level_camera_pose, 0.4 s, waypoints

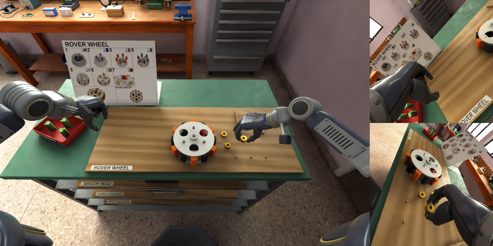R 234 566 364, -1 100 -1, -90 -1 43, 18, tips 15 30 124, 23 63 125, 6 64 125, -10 43 56, -22 42 51. L -294 465 367, 0 100 0, -27 0 -96, 23, tips 15 -20 125, 15 -73 126, 7 -44 74, -10 -40 66, -21 -39 60. Base. Head 0 52. Camera 639, 0 79 61, 100 0 0
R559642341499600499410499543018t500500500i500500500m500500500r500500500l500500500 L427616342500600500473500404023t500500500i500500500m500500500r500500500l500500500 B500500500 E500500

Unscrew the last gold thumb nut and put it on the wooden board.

R559651341499600500410500543000t501512496i500496499m500493497l501499500 L426616342500600500474500404023m500501500l501500500
